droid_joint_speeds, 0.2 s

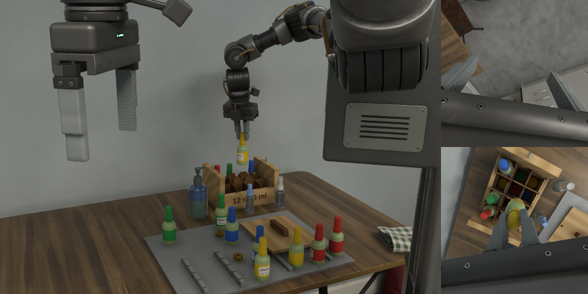R joints 97 70 -125 84 -68 -5 29, 412 -649 994, -6 -20 -98, -96 26 0, 19. L joints -8 135 11 125 -61 36 142, 368 445 1300, 0 0 -100, 0 100 0, 110. Torso joints 894. Base. Camera 127 914 1441, 22 -93 -29, -97 -23 0

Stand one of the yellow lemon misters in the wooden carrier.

[-0.24, -0.08, 0.22, -0.97, 0.10, 0.33, -1.14, 0.88, 0.01, 0.01, -0.01, -0.01, 0.00, 0.01, -0.01, 0.00, -0.005, 0.000, 0.000, 0.00]
